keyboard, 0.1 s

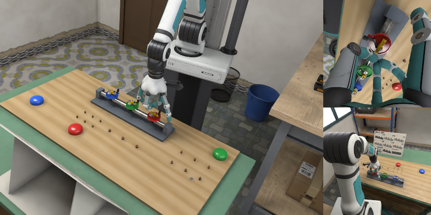R 43 699 963, 0 100 0, -89 0 -46, 7, tips 0 -10 132, 93 -31 143, 7 10 132, -7 9 132, -102 -33 139. Base. Camera 812, 7 58 81, 99 -12 0

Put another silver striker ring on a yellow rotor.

> f1 x7
